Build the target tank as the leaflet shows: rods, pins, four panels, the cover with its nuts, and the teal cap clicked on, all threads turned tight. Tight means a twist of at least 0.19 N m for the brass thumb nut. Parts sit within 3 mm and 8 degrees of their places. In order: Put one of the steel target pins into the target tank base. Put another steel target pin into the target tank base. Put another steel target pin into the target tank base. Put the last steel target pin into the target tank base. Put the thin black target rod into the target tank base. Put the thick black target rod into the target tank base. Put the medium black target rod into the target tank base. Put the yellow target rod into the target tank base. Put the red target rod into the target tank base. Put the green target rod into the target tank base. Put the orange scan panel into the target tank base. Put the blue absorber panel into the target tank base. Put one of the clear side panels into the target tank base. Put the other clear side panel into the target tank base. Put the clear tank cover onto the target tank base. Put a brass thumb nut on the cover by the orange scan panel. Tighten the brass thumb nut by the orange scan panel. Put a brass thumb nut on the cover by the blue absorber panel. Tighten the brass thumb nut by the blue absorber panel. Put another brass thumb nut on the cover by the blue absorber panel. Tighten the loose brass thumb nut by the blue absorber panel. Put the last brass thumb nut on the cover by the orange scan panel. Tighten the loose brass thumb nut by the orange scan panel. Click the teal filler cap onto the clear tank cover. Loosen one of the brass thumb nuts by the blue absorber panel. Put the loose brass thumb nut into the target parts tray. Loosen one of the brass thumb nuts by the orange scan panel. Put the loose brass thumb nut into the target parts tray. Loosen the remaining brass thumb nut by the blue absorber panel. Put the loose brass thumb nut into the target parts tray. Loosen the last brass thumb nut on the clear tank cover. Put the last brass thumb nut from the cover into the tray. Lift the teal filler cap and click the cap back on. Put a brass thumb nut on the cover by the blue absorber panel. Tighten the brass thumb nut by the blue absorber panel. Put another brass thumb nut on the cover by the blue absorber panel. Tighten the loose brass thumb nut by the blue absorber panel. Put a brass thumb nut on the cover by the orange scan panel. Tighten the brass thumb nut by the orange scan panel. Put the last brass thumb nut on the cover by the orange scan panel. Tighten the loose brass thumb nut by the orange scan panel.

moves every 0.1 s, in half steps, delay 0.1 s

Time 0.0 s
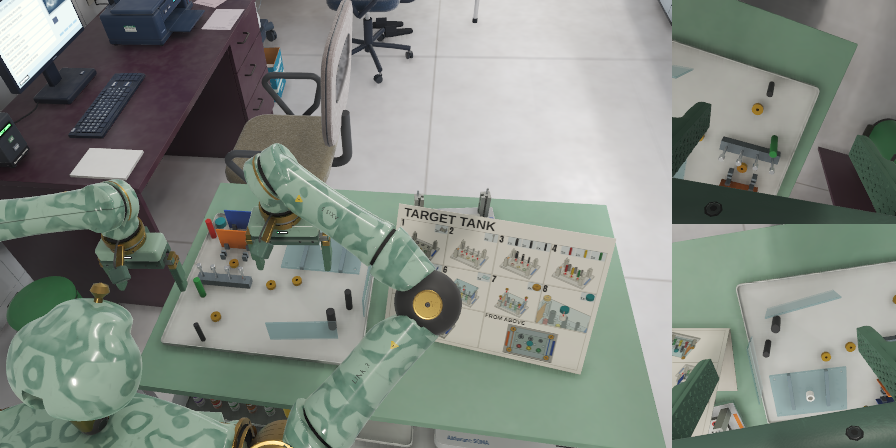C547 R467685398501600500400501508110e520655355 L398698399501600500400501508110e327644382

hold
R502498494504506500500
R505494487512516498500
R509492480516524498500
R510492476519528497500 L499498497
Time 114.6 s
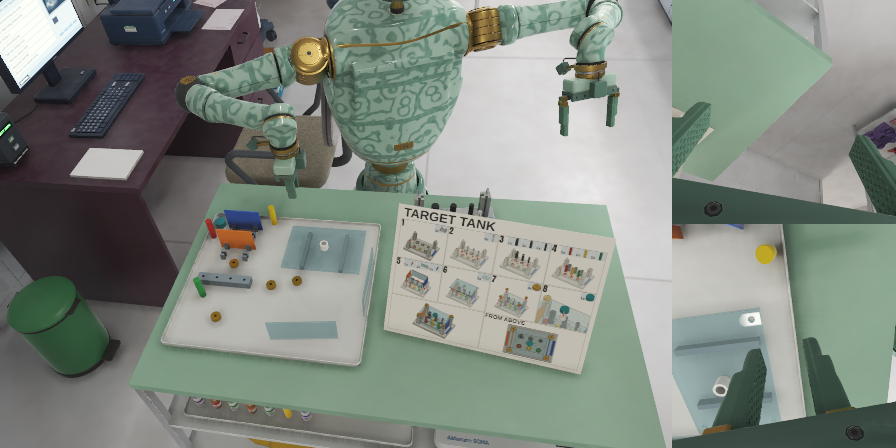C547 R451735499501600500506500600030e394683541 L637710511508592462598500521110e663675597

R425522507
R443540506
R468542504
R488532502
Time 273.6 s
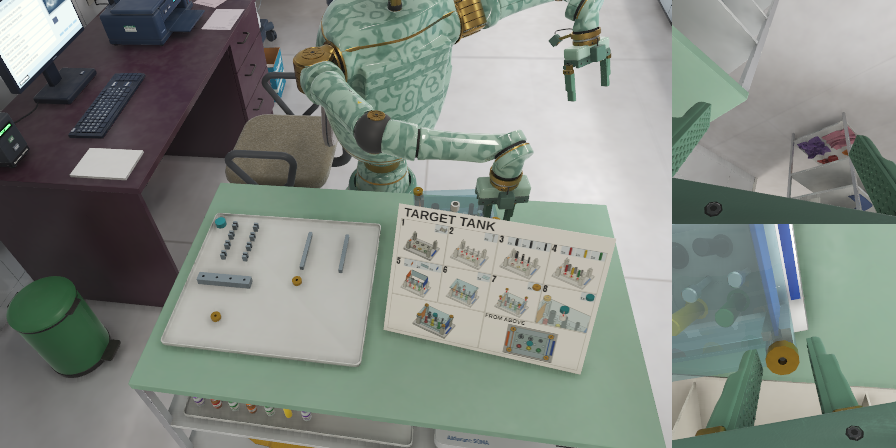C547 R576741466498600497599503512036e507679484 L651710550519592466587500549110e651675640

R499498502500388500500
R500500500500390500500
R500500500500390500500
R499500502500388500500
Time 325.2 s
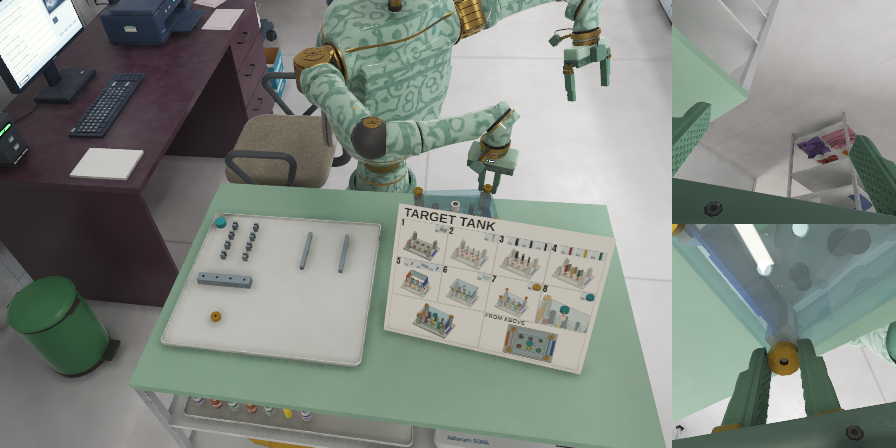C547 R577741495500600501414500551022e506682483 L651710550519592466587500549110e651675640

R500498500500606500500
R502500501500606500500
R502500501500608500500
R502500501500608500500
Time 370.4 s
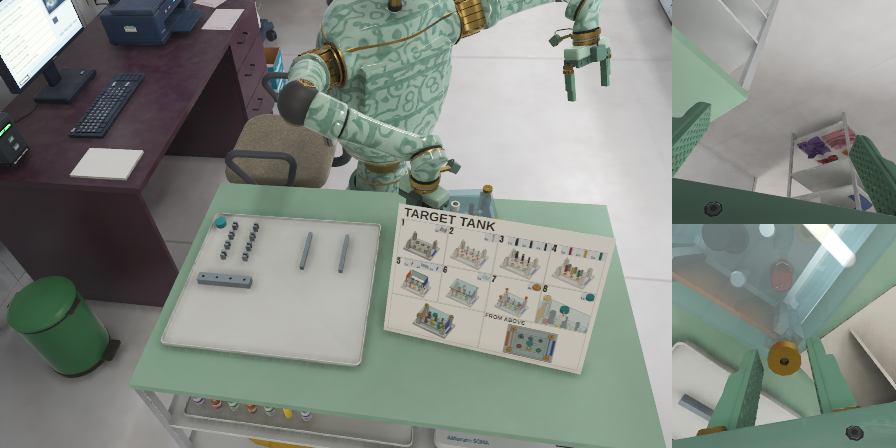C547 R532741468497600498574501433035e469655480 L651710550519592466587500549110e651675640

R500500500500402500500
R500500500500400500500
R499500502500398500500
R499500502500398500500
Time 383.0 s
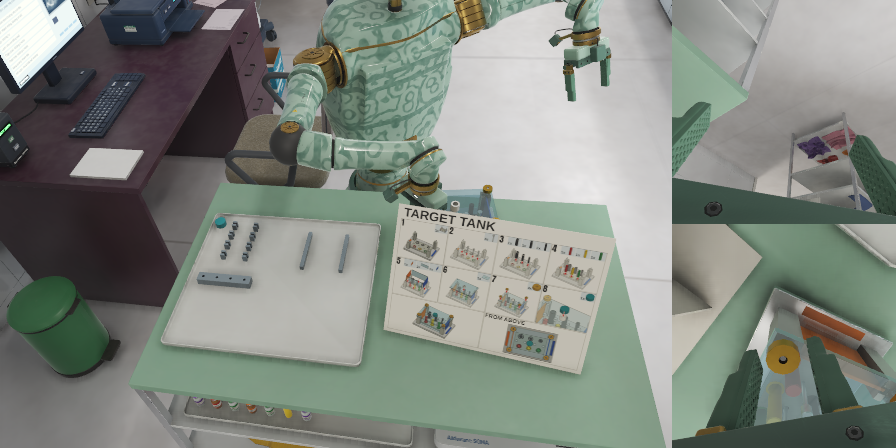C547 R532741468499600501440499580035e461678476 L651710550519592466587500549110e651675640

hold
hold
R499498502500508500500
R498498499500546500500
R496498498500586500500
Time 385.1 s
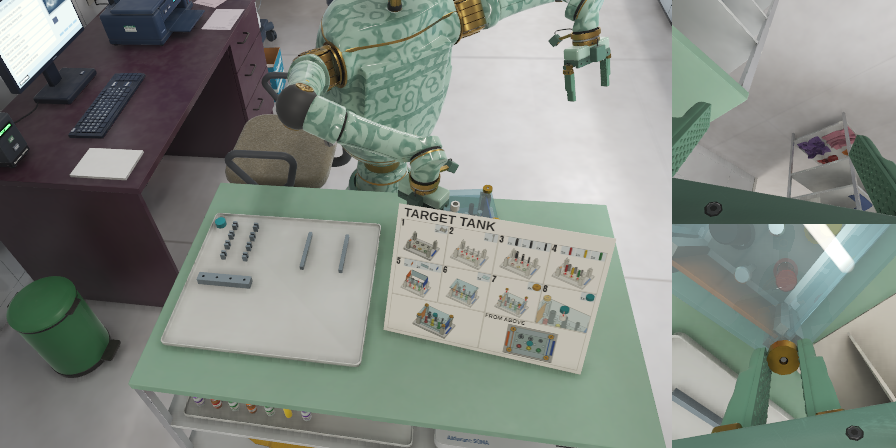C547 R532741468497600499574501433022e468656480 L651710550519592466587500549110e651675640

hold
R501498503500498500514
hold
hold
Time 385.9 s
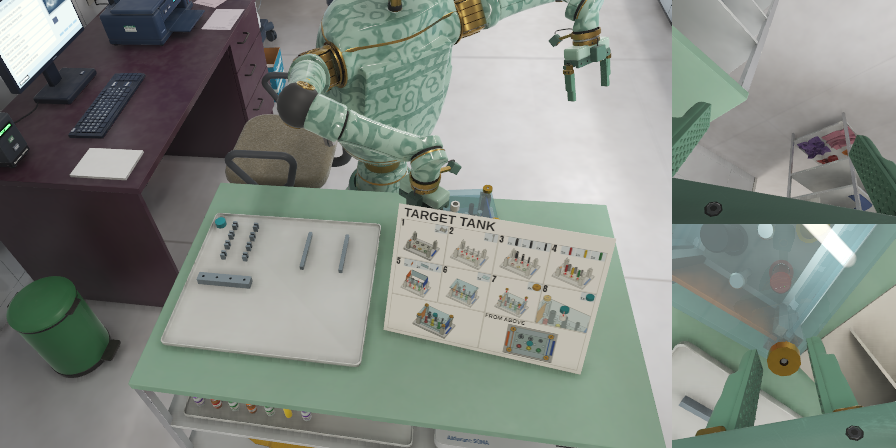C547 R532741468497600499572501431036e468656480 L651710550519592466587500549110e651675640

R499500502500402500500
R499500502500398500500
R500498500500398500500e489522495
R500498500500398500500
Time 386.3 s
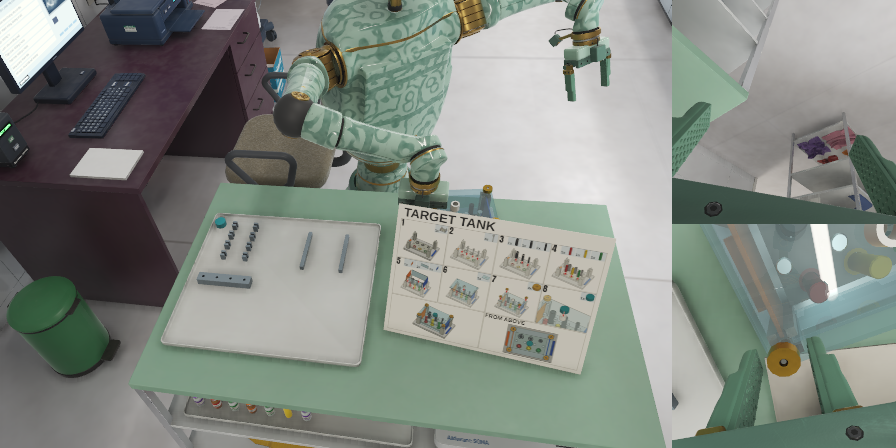C547 R532741468498600498599502490036e465662478 L651710550519592466587500549110e651675640

R500500500500398500500
R500500500501398498500
R500500500501400498500
R499500502500400500500
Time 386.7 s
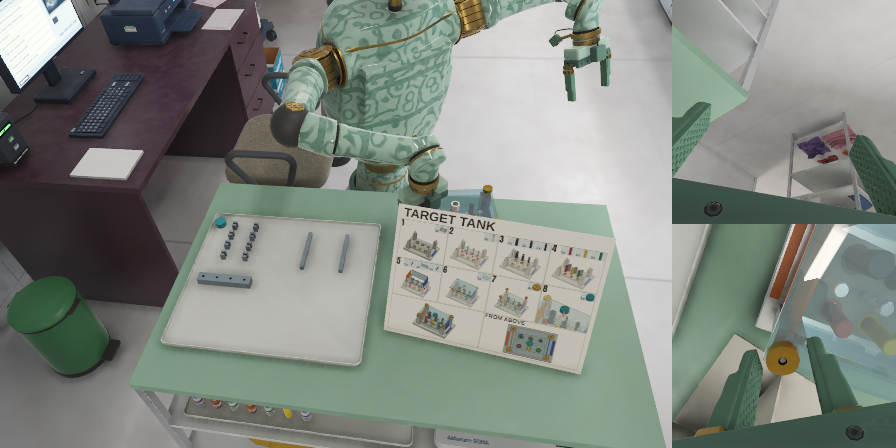C547 R532741468499600499578501562036e463667477 L651710550519592466587500549110e651675640

R499498502500398500500
R499498502498398499500
R499500502498402499500
R500500500500408500500
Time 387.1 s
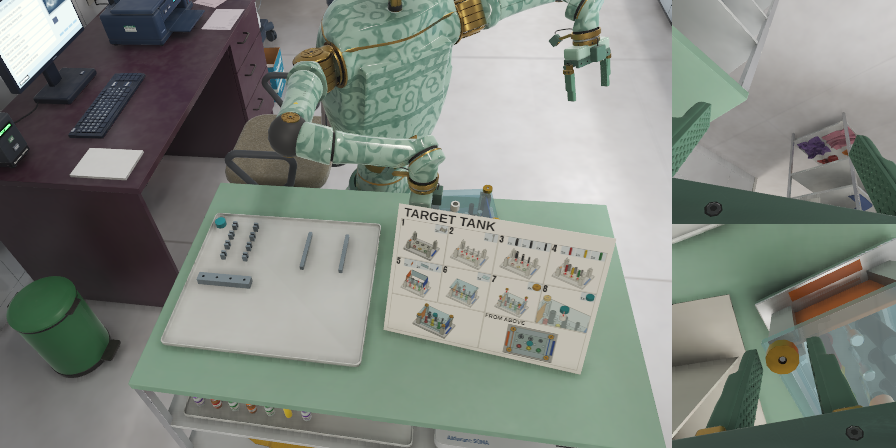C547 R532741468500600500514500599036e461673477 L651710550519592466587500549110e651675640

R500500500500418500500
R499500502500430500500
R499500502500446500500
R500498500500464500500
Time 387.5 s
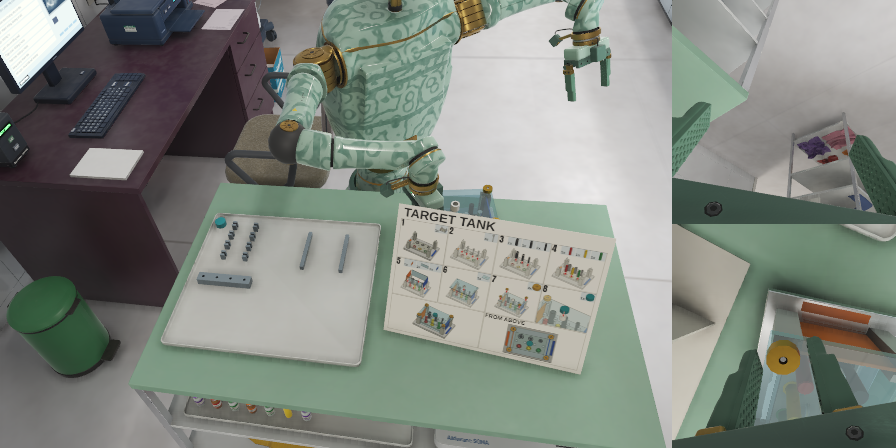C547 R532741468500600501454499589036e461677476 L651710550519592466587500549110e651675640

R500498500500482500500
R499500502
R499500502
R499500502500500500464
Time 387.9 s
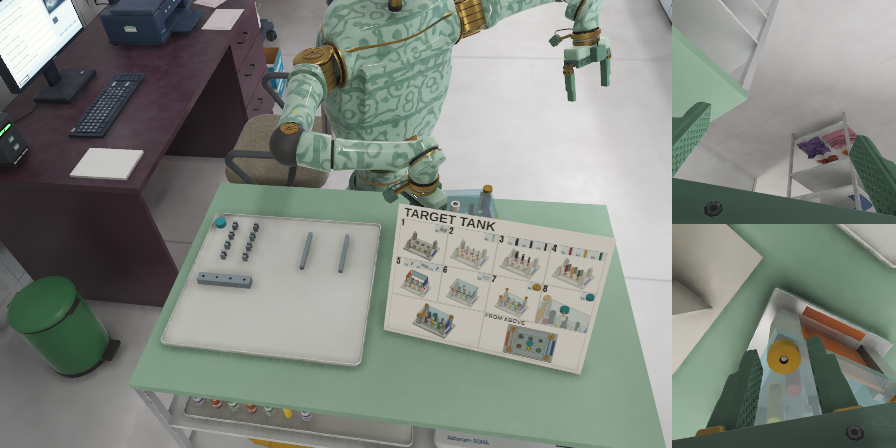C547 R532741468500600502440499580036e461678476 L651710550519592466587500549110e651675640

hold
hold
hold
R499498502500508500500
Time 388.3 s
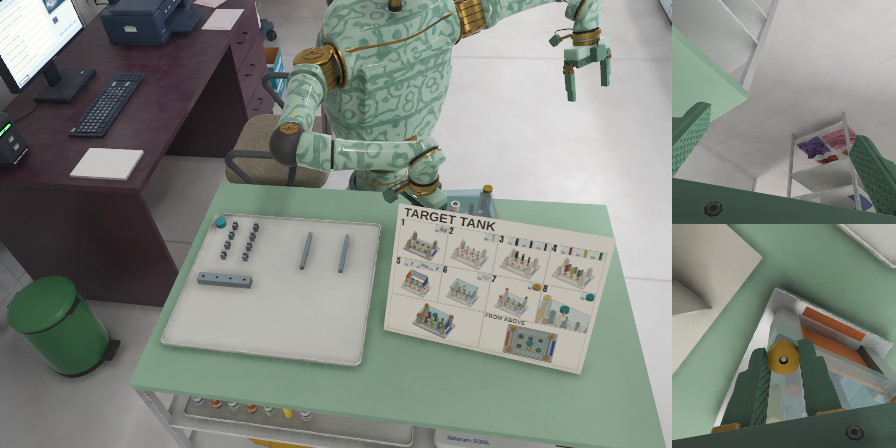C547 R532741468500600502440499580023e461678476 L651710550519592466587500549110e651675640

R500498500500546500500e502484501
R498498499500588500500
R498498499500606500500
R497498501500610500500
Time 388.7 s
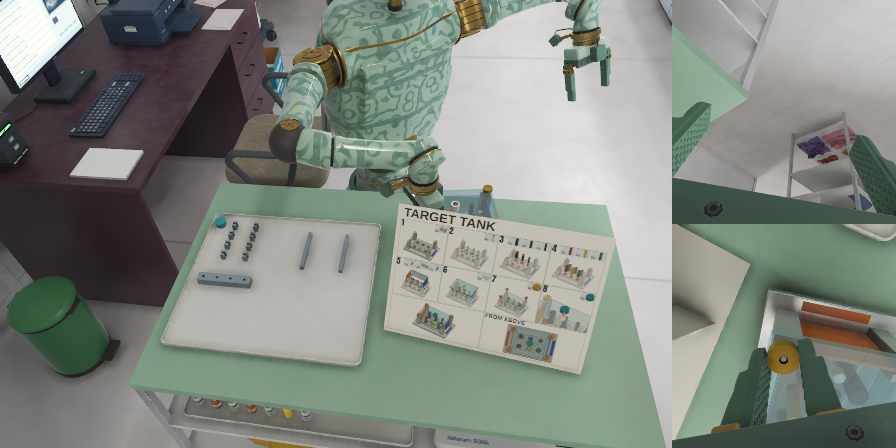C547 R532741468500600501469499595022e461676477 L651710550519592466587500549110e651675640

R497498501499610502500
R497498501499610502500
R497498501500610500500
R499498502500610500500
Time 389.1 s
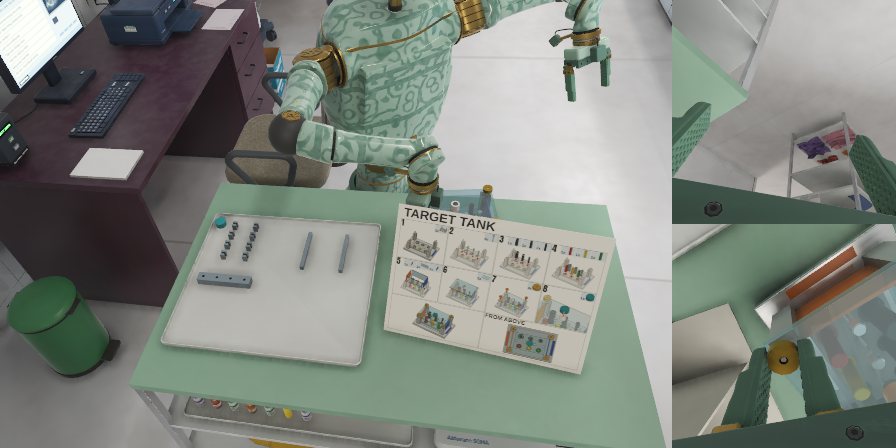C547 R532741468500600499548501588022e462670477 L651710550519592466587500549110e651675640

R499498502500608500500e516466504
R498498504500610500500
R498498504502610501500
R498498504502610501500
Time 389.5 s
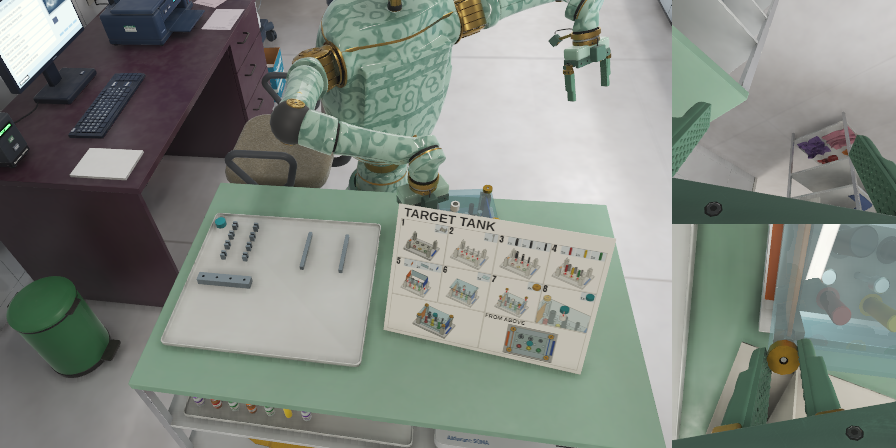C547 R532741468499600498597502524022e464664478 L651710550519592466587500549110e651675640

R498498504500602500500
R501498503500590500500
R501498503500574500500
R501498503500558500500
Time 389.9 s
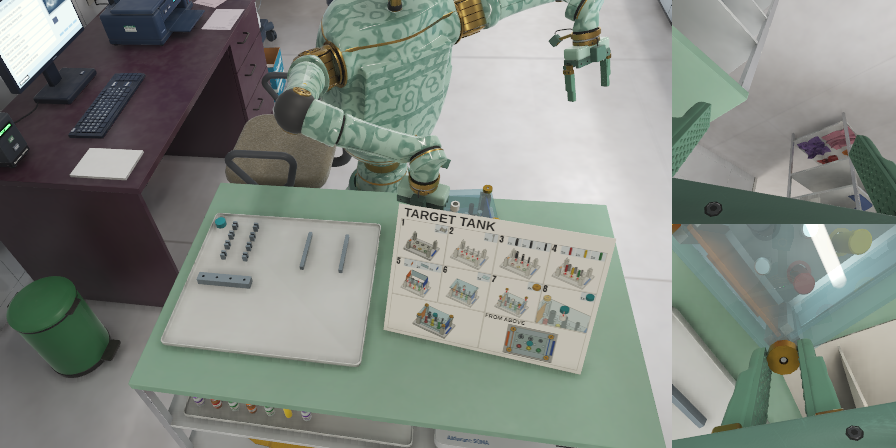C547 R532741468497600498587501451022e467658479 L651710550519592466587500549110e651675640

R501498503500532500500
R501498503500510500500
hold
hold
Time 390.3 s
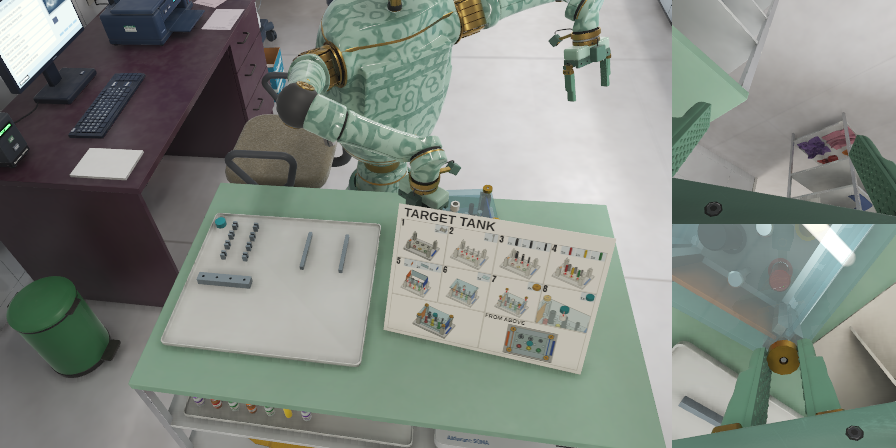C547 R532741468497600498570501429022e468656480 L651710550519592466587500549110e651675640

R501498503500500500514
hold
hold
hold
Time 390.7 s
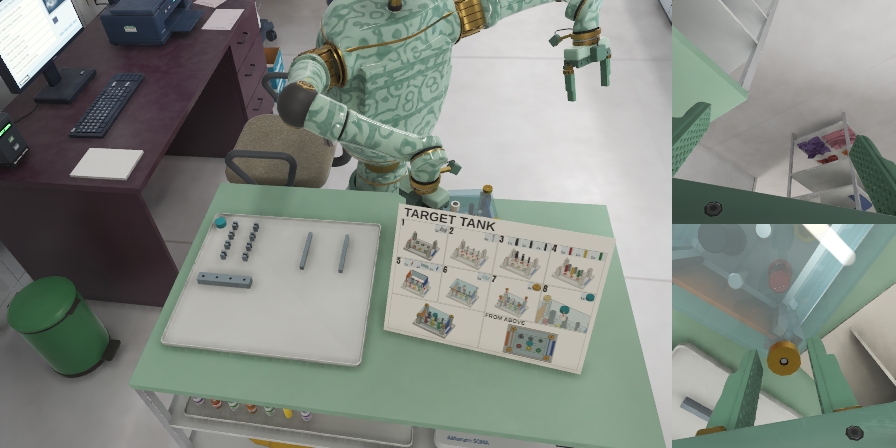C547 R532741468497600498570501429036e469656480 L651710550519592466587500549110e651675640

R500500500500474500500
R500500500500432500500
R500500500500404500500
R498500499500394500500
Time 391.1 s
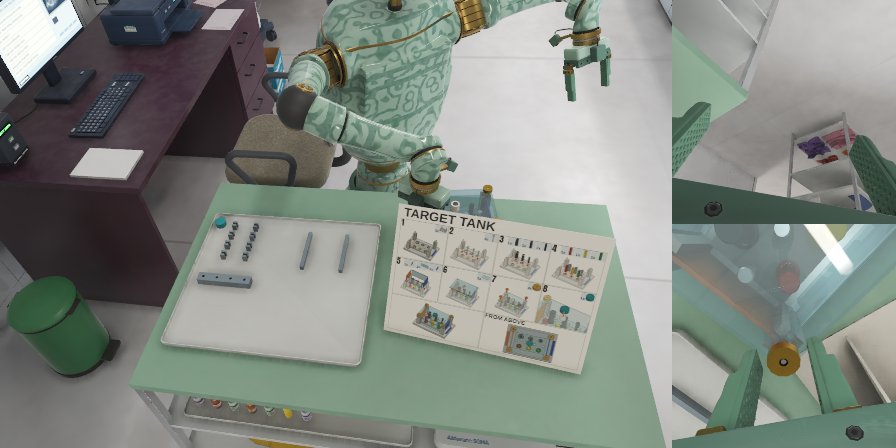C547 R532741468497600498585501447036e468658479 L651710550519592466587500549110e651675640

R499498502500394500500
R499498502500394500500
R500500500500396500500
R500500500500394500500
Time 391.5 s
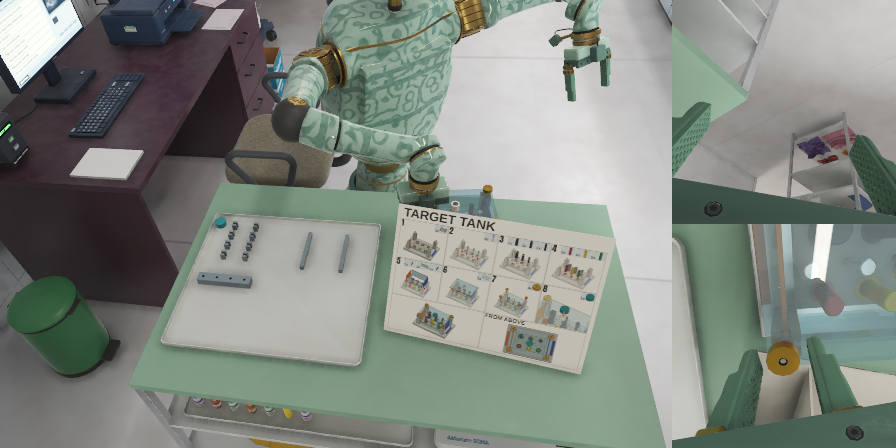C547 R532741468499600498597502523036e464664478 L651710550519592466587500549110e651675640

R500500500500394500500
R499500502500394500500e494520498
R499500502500394500500
R502498501500394500500
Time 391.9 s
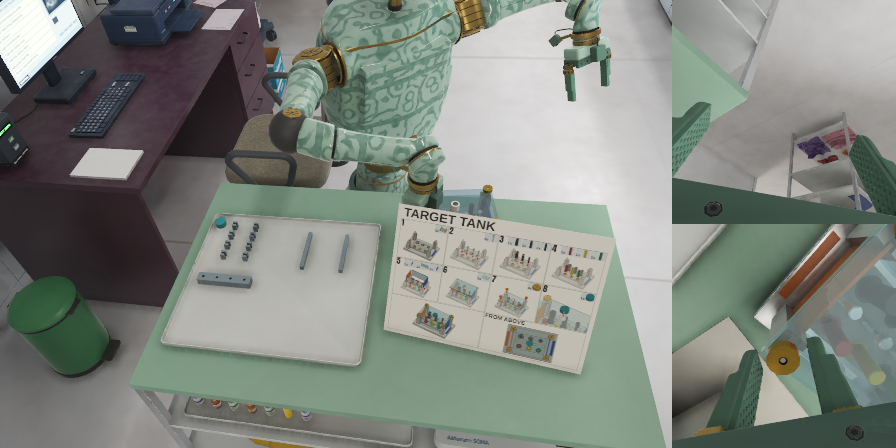C547 R532741468500600499552501586036e462670477 L651710550519592466587500549110e651675640

R500500500500396500500
R499500502500400500500
R499500502500406500500
R499500502500420500500
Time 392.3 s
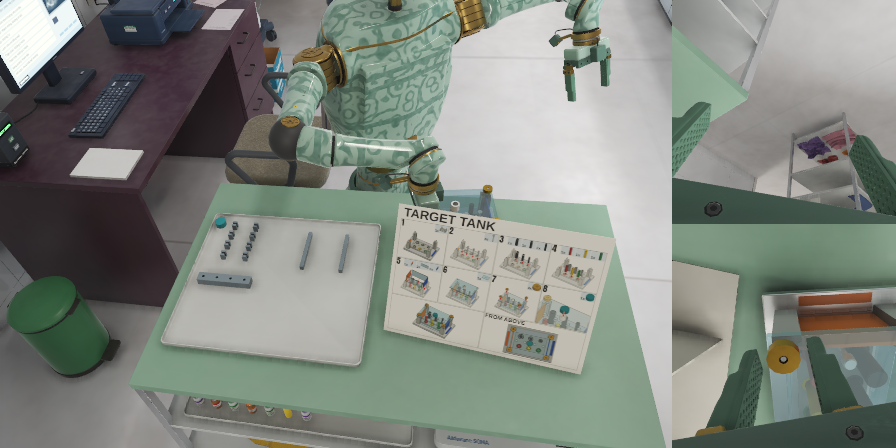C547 R532741468500600501476499597036e461675477 L651710550519592466587500549110e651675640

R499500502500438500500
R500500500500454500500
R498498499498472499500
hold
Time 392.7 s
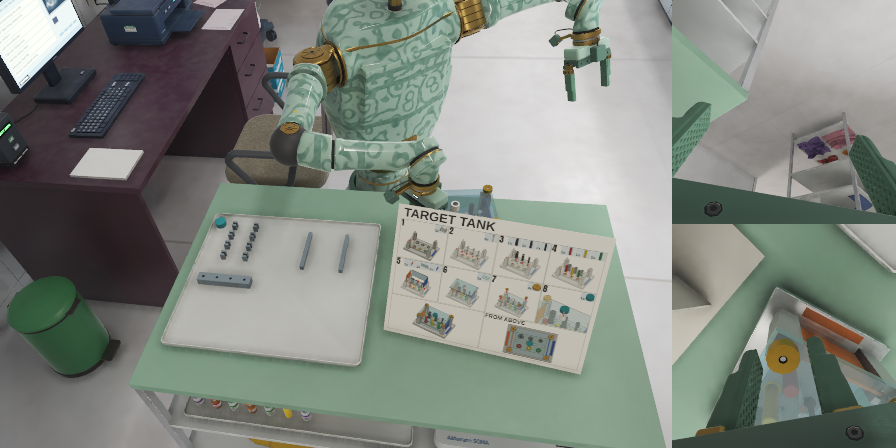C547 R532741468499600502433498574036e461678476 L651710550519592466587500549110e651675640

R499498502500498500500
hold
R500500500500500500464
R500500500
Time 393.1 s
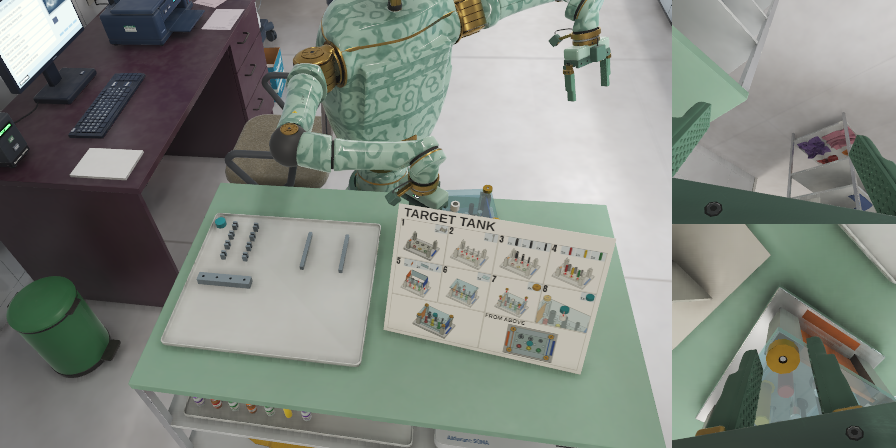C547 R532741468499600501429499571036e461679476 L651710550519592466587500549110e651675640

hold
hold
R500500500500522500500
R498500499500558500500
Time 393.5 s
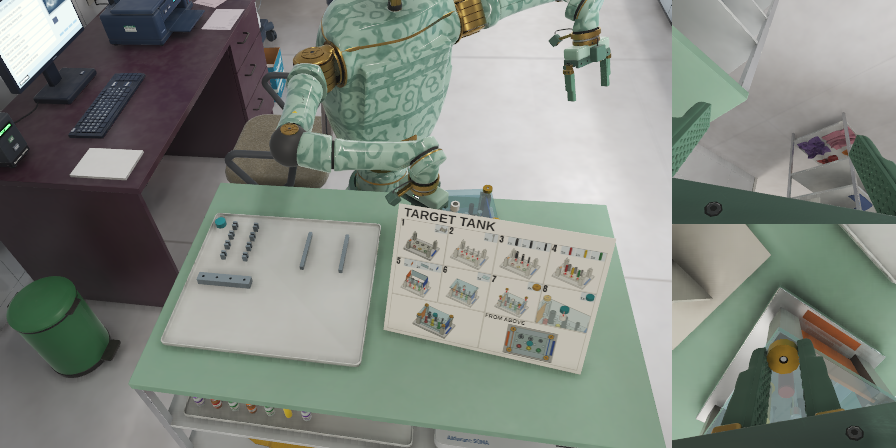C547 R532741468499600501429499571022e461679476 L651710550519592466587500549110e651675640

R498500499500582500500
R498500499500590500500
R497500501500586500500
R497500501500580500500
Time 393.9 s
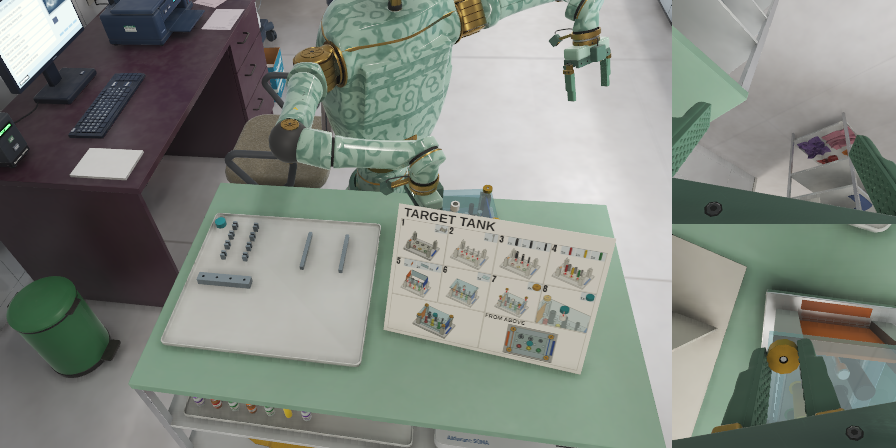C547 R532741468500600501475499597022e461676477 L651710550519592466587500549110e651675640

R497500501500568500500
R497500501500556500500
R497500501500538500500
R497500501500518500500
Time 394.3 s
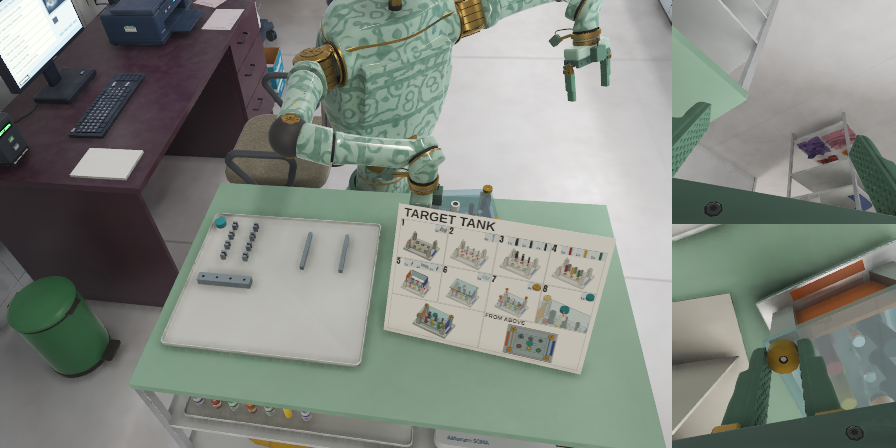C547 R532741468500600499526501596022e461672477 L651710550519592466587500549110e651675640

hold
hold
R497500501500520500500e504484502
R497500501500536500500
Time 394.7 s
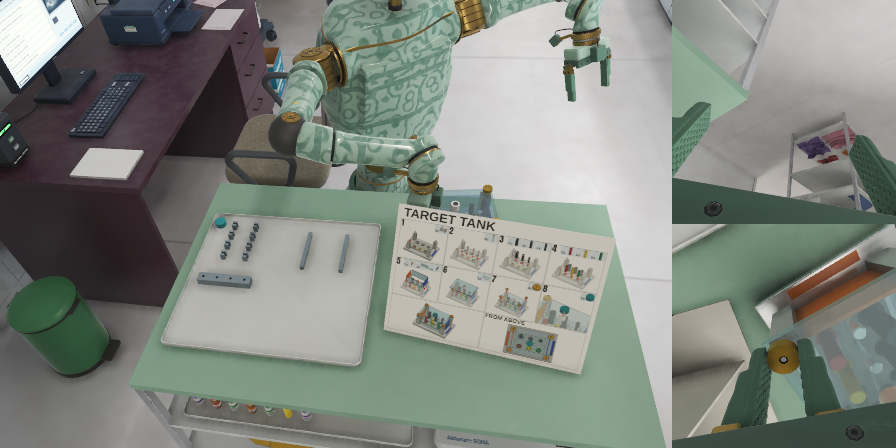C547 R532741468500600499533501594022e461672477 L651710550519592466587500549110e651675640

R497500501502528501500
hold
hold
hold
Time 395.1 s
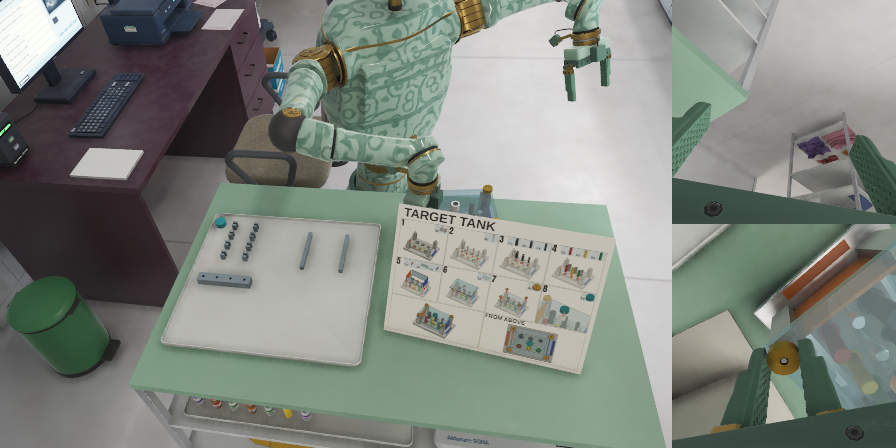C547 R532741468500600500549500587023e462669477 L651710550519592466587500549110e651675640

R499500502498502499513
hold
hold
hold
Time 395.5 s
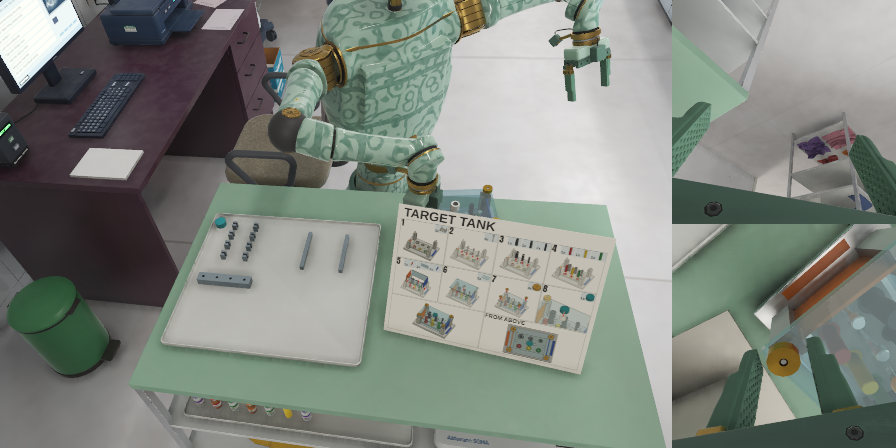C547 R532742468500600499550501587036e462669477 L651710550519592466587500549110e651675640

R500490500
R500474500
R490464504
R473464512
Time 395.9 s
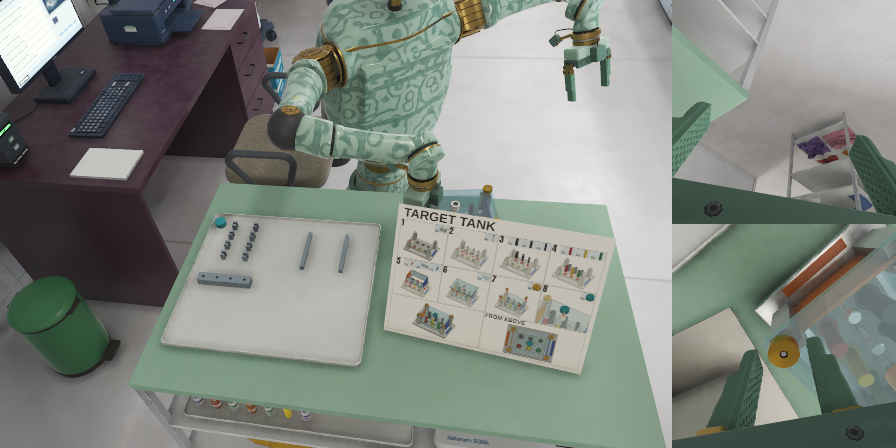C547 R532738468501600499550501587036e461668477 L651710550519592466587500549110e651675640

R455472520
R439486526
R439498526501500503500
R452500521
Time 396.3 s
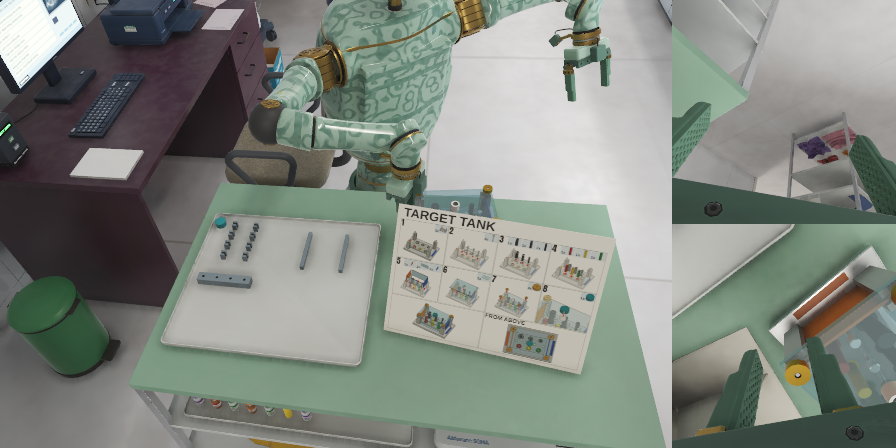C547 R521733472501600498550501587036e452665480 L651710550519592466587500549110e651675640

R471500512
R487500505
hold
hold
